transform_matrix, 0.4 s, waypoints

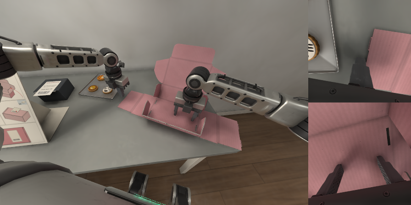R 427 -45 15, 0 0 -100, -15 -99 0, 72. L 476 301 25, 4 -1 -100, -18 -98 1, 0. Base. Head 15 48. Camera 115 20 417, 65 17 -74, 25 -97 0
right matrix: 0.989 -0.148 0.004 0.427 -0.148 -0.989 -0.001 -0.045 0.004 0.000 -1.000 0.015; gripper: 0.072
left matrix: 0.983 -0.180 0.036 0.476 -0.180 -0.984 -0.012 0.301 0.037 0.005 -0.999 0.025; gripper: 0.000
base: 0.000 0.000 0.000
head: 0.258 0.830

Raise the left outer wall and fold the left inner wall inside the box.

right matrix: 0.989 -0.150 0.001 0.427 -0.150 -0.989 -0.003 -0.046 0.002 0.002 -1.000 0.005
left matrix: 0.991 -0.133 -0.001 0.472 -0.133 -0.991 0.000 0.295 -0.001 0.001 -1.000 0.009
base: -0.001 0.000 0.000
